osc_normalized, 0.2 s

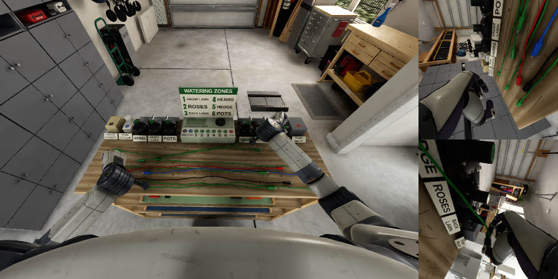R 587 -375 1004, 6 -85 -53, 100 6 0, 2, tips 18 35 106, 19 59 108, 7 45 63, -10 43 56, -22 42 51. L 382 413 992, 2 79 -61, -100 2 0, 10, tips 17 -30 107, 18 -65 108, 6 -44 75, -10 -40 66, -21 -39 60. Base. Head 0 53. Camera 124 0 1523, 60 0 -80, 0 -100 0

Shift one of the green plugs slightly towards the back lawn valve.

[-0.133, -0.054, -0.197, 0.070, -0.003, -0.099, 1.00, 0.000, 0.000, 0.000, 0.000, 0.000, 0.000, 0.000, 0.000, 0.000, 0.000, 0.000, 0.000, 0.000, 0.000, 0.000, 0.000, 0.000, 0.000, 0.000, 0.000, 0.000, 0.79, 0.000, 0.000, 0.000, 0.000, 0.000, 0.000, 0.000, 0.000, 0.000, 0.000, 0.000, 0.000, 0.000, 0.000, 0.000, 0.000, 0.000, 0.000, 0.000, 0.000]
